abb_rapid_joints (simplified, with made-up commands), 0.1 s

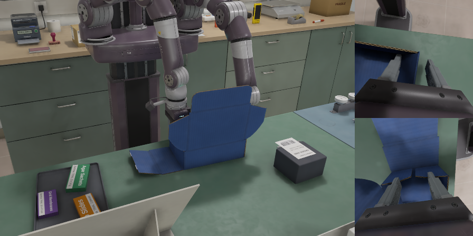R joints -25 55 21 88 -1 14 -62, 424 -21 84, 2 0 -100, -100 4 -2, 64. L joints 2 69 27 62 -4 53 -3, 385 213 43, -51 3 -86, 6 100 0, 58. Torso joints 821. Base. Camera 1343 -424 689, -81 36 -46, 40 92 1
T_ROB_R: MoveAbsJ [-24.8,54.9,21.4,88.5,-0.9,14.3,-61.8], v10, fine, tool0;
T_ROB_R: g_MoveTo 63.7;
T_ROB_L: MoveAbsJ [2.2,68.6,26.8,62.1,-3.6,53.0,-3.0], v10, fine, tool0;
T_ROB_L: g_MoveTo 58.0;
Set_torso [821.1];
Set_base [0.0,0.0,0.0];

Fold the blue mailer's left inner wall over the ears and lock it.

T_ROB_R: MoveAbsJ [-24.6,56.3,21.2,87.3,-0.1,14.8,-62.8], v60, fine, tool0;
T_ROB_R: g_MoveTo 64.0;
T_ROB_L: MoveAbsJ [2.1,68.5,26.8,62.1,-3.8,52.9,-2.7], v10, fine, tool0;
T_ROB_L: g_MoveTo 57.7;
Set_base [0.1,0.0,0.0];
